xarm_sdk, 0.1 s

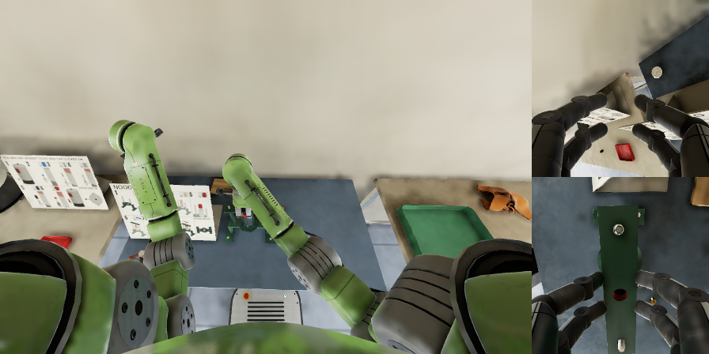R 416 80 242, 1 0 -100, 100 -2 1, 29, tips 18 -23 146, 18 22 146, -18 22 146, -18 -23 146. L 551 463 409, 45 55 -71, -38 -60 -71, 28, tips 18 22 147, 18 -22 147, -18 -22 147, -18 22 147. Base. Head 0 54. Camera 106 2 889, 58 0 -81, 0 -100 0
right.set_servo_cartesian([415.6, 80.1, 241.5, 179.5, -0.2, 89.0])
right.set_gripper_position(198)
right.move_thumb(18.3, -22.9, 145.8)
right.move_index(18.4, 22.5, 145.8)
right.move_middle(-18.4, 22.3, 146.2)
right.move_ring(-18.4, -23.0, 145.9)
left.set_servo_cartesian([551.3, 463.3, 409.0, -135.0, -3.6, -36.1])
left.set_gripper_position(187)
left.move_thumb(18.2, 21.8, 146.9)
left.move_index(18.4, -21.9, 146.9)
left.move_middle(-18.4, -21.9, 146.7)
left.move_ring(-18.4, 21.9, 146.6)
base.move(0.0, 0.0, 0.0)
head.move(-0.1, 54.4)

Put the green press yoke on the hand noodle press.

right.set_servo_cartesian([415.7, 80.2, 240.8, 179.5, -0.2, 89.0])
right.set_gripper_position(99)
right.move_thumb(18.3, -8.9, 140.8)
right.move_index(18.4, 1.5, 137.8)
right.move_middle(-18.4, 1.3, 138.2)
right.move_ring(-18.4, -2.0, 138.9)
left.set_servo_cartesian([551.3, 463.5, 409.0, -135.0, -3.6, -36.1])
left.set_gripper_position(184)
left.move_index(18.4, -21.5, 147.0)
left.move_middle(-18.4, -21.9, 146.8)
left.move_ring(-18.4, 21.8, 146.7)
